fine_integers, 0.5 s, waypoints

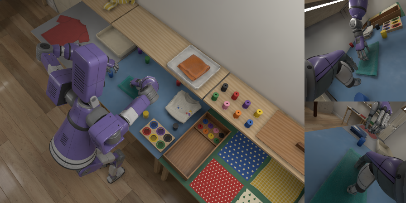R 488 117 749, -1 1 -100, -8 100 1, 64, tips 15 8 124, 21 86 126, 4 86 125, -12 87 122. L 427 300 858, 9 -10 -99, -66 73 -14, 28, tips 15 -26 124, 21 -68 126, 4 -69 125, -13 -69 122. Base. Camera -102 -640 2353, 33 33 -88, 72 -70 1
48771,11690,74878,1219,-31313,-186,6386,1503,752,12435,2088,8638,12557,401,8640,12518,-1226,8700,12157,42692,30015,85796,-11095,28774,-1968,2782,1481,-2553,12445,2102,-6800,12562,436,-6870,12533,-1253,-6869,12179,0,0,0

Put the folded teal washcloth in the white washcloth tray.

48788,11691,74090,1218,-31322,-184,6394,1501,843,12434,2085,8655,12557,405,8657,12521,-1223,8717,12157,42709,29993,85818,-11096,28773,-1968,2805,1474,-2481,12473,2099,-6805,12560,439,-6876,12530,-1253,-6831,12140,0,-9,-1
